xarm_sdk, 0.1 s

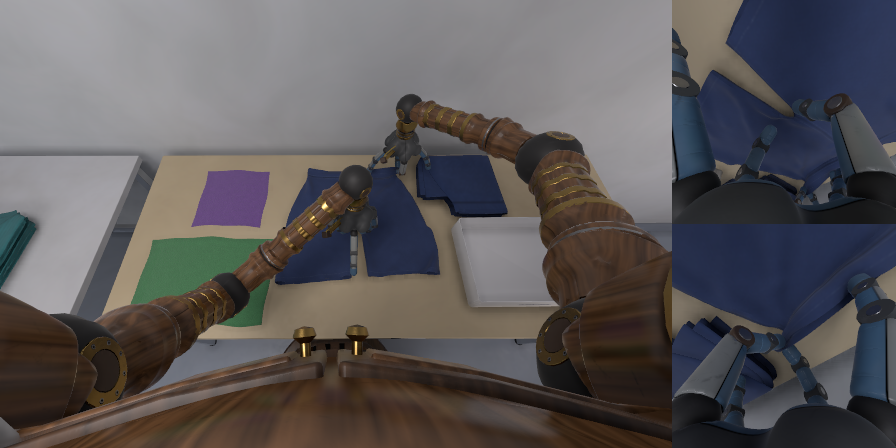R 789 -273 855, -1 -8 -100, 100 -1 -1, 0, tips 0 -11 173, 115 0 177, 1 9 172, -116 0 177. L 501 -72 897, 4 -3 -100, 5 100 -3, 40, tips 0 30 179, 146 0 158, 0 -30 179, -146 0 157. Base. Camera 102 -4 1704, 46 -1 -89, -3 -100 0
right.set_servo_cartesian([789.0, -273.2, 854.6, -179.5, 4.7, 89.5])
right.set_gripper_position(0)
right.move_thumb(0.0, -10.7, 173.4)
right.move_index(115.4, 0.4, 177.0)
right.move_middle(1.2, 8.7, 171.8)
right.move_ring(-115.7, 0.0, 176.9)
left.set_servo_cartesian([500.7, -71.9, 897.4, -178.3, 2.5, 177.5])
left.set_gripper_position(176)
left.move_thumb(0.0, 30.2, 179.1)
left.move_index(146.1, -0.3, 157.6)
left.move_middle(-0.2, -29.8, 178.7)
left.move_ring(-146.1, 0.0, 157.3)
base.move(0.0, 0.0, 0.0)

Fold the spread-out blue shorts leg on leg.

right.set_servo_cartesian([789.1, -273.2, 854.7, -179.5, 4.7, 89.5])
right.move_thumb(0.0, 7.2, 160.5)
right.move_index(115.7, 0.3, 176.9)
right.move_middle(0.3, -16.6, 152.0)
right.move_ring(-115.8, 0.0, 176.9)
left.set_servo_cartesian([486.7, -104.4, 896.2, -178.3, 2.5, 174.9])
left.move_middle(-0.2, -30.4, 179.5)
left.move_ring(-146.4, 0.0, 156.9)
base.move(0.1, 0.0, 0.0)
